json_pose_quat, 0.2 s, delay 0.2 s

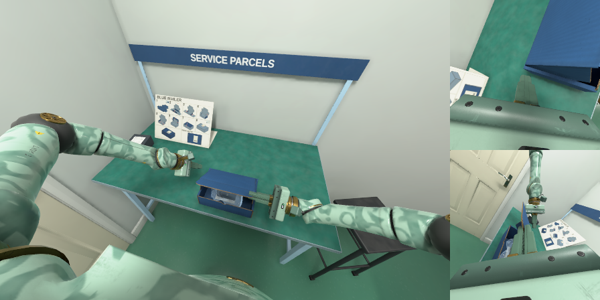R 398 4 205, 1 100 0, 64 -1 77, 2. L 518 273 141, 54 -43 -72, -83 -17 -53, 0. Base. Head 16 45. Camera 106 23 713, 68 20 -70, 28 -96 0
{"right": {"position": [0.398, 0.004, 0.205], "rotation": [0.236, -0.243, -0.664, -0.666], "gripper": 0.002}, "left": {"position": [0.518, 0.273, 0.141], "rotation": [0.038, -0.667, 0.645, -0.371], "gripper": 0.000}, "base": [0.000, 0.000, 0.000], "head": [0.280, 0.780]}

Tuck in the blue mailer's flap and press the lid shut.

{"right": {"position": [0.399, 0.004, 0.204], "rotation": [0.237, -0.245, -0.664, -0.665], "gripper": 0.000}, "left": {"position": [0.547, 0.242, 0.102], "rotation": [0.043, -0.620, 0.705, -0.343]}, "head": [0.278, 0.780]}
